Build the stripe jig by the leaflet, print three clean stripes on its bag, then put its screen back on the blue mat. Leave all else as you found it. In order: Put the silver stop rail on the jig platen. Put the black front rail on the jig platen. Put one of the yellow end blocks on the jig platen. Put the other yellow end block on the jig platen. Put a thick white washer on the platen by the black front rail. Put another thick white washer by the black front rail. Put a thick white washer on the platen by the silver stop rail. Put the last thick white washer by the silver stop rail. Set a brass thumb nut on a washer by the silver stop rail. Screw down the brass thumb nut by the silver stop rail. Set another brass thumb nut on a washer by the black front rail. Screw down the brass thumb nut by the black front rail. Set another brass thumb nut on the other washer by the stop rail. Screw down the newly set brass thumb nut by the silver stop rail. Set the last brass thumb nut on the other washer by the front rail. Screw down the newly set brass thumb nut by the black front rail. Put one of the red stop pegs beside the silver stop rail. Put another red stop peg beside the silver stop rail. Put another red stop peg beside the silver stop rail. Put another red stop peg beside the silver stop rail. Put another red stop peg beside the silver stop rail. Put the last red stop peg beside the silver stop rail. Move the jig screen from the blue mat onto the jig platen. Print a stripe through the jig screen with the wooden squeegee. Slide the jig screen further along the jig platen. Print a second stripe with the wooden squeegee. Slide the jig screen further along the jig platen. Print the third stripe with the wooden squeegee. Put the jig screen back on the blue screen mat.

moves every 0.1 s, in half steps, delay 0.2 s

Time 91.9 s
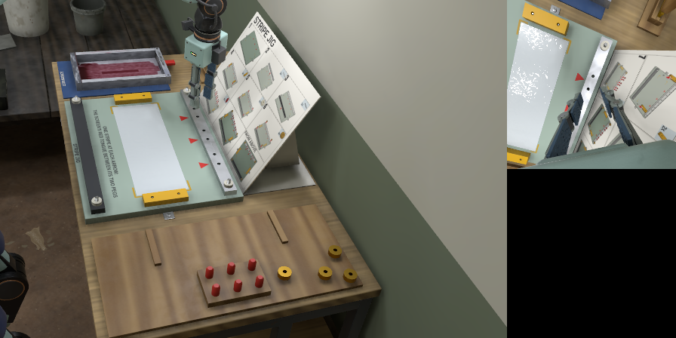C539 R489710576498599510551492586042e418603539

R549498384495420491500
R546500386493422493500
R546500386493422493500
R547498385492420494500
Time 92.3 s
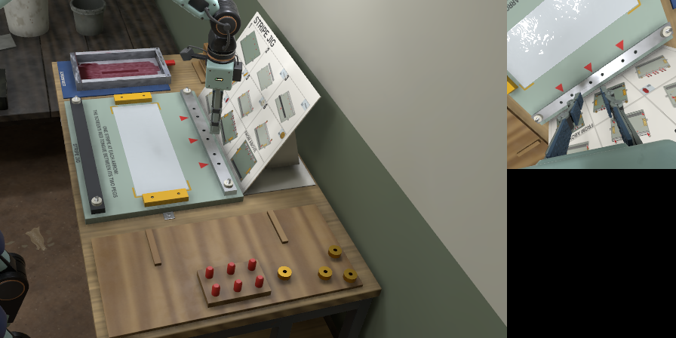C539 R500710551501600507493493600042e426596527

R549498384492420494500e536494441
R547500388493422495500e534498440
R546500386492422497500e535502434
R549500384492420497500e534504430
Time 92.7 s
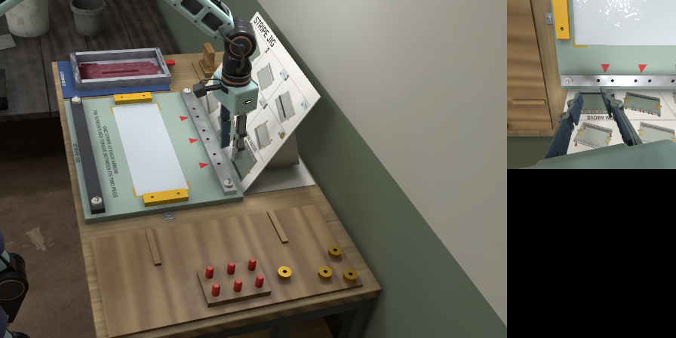C539 R510710525503600503438500578042e434594513

R549500384492420497500e532508431
R547500385490420498500
R549500384490420498500
R547500385490422498500
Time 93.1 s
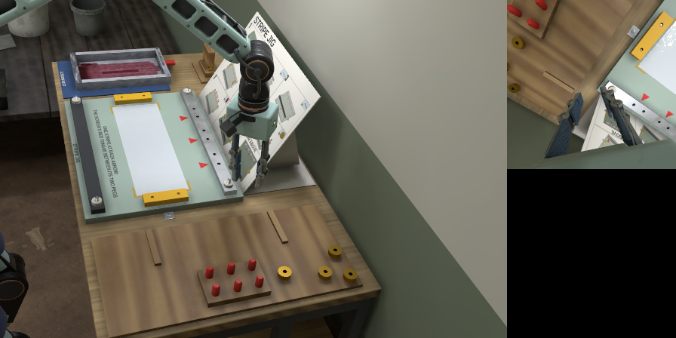C539 R521710500505600499405505529042e442595498

R549498384489422499500
R546500389489424499500
R546500389487424501500
R541506402490432501500
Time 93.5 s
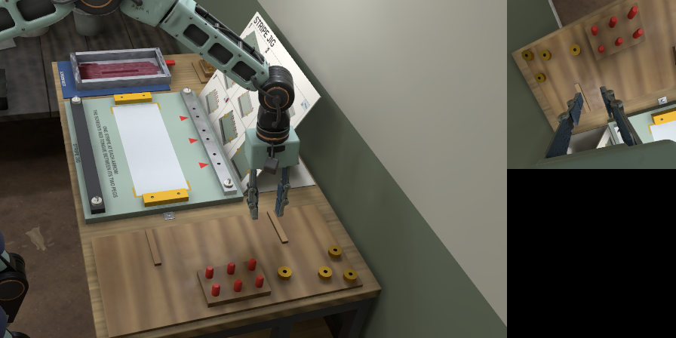C539 R532710475507600495405506471042e448600482

R534516418491444502500
R524530443493460501500
R514542468496476498500
R506542486499488499500
